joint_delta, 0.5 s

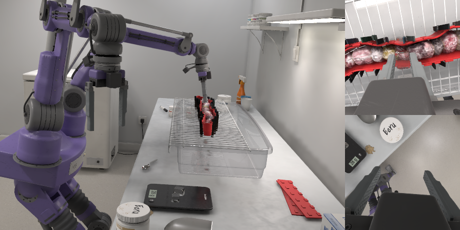R joints 56 2 87 8 85 -9, 232 -534 313, 0 0 -100, -74 -67 0, 80. L joints 20 23 91 8 73 -28, 541 364 226, 18 -2 -98, -11 -99 0, 26. Torso joints 262. Camera 412 -1460 561, -1 97 -23, 100 3 6

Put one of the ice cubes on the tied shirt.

L499505513500500501491
